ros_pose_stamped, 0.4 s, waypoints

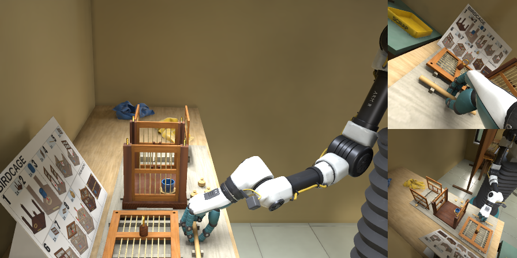R 530 -337 35, 15 -9 -98, 85 -49 18, 10, tips 15 34 124, 24 59 125, 6 59 125, -10 40 66, -22 39 60. Base. Camera 1011 296 621, -55 -76 -34, -82 57 5
pose: {position: {x: 0.5298, y: -0.3374, z: 0.0348}, orientation: {x: 0.862, y: 0.499, z: 0.045, w: 0.076}}
gripper: {position: 0.0102}
thumb: {thumb_x: 0.0153, thumb_y: 0.0338, thumb_z: 0.1243}
index: {index_x: 0.0238, index_y: 0.0590, index_z: 0.1255}
middle: {middle_x: 0.0063, middle_y: 0.0591, middle_z: 0.1253}
ring: {ring_x: -0.0104, ring_y: 0.0400, ring_z: 0.0660}
little: {little_x: -0.0216, little_y: 0.0393, little_z: 0.0597}
base: {forward: 0.0000, left: 0.0000, turn_left: 0.000}

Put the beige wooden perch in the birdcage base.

pose: {position: {x: 0.5298, y: -0.3374, z: 0.0408}, orientation: {x: 0.865, y: 0.495, z: 0.045, w: 0.076}}
gripper: {position: 0.0000}
thumb: {thumb_x: 0.0163, thumb_y: 0.0498, thumb_z: 0.1183}
index: {index_x: 0.0227, index_y: 0.0520, index_z: 0.1225}
middle: {middle_x: 0.0063, middle_y: 0.0520, middle_z: 0.1213}
ring: {ring_x: -0.0103, ring_y: 0.0404, ring_z: 0.0613}
little: {little_x: -0.0202, little_y: 0.0393, little_z: 0.0550}
base: {forward: -0.0001, left: -0.0002, turn_left: 0.000}
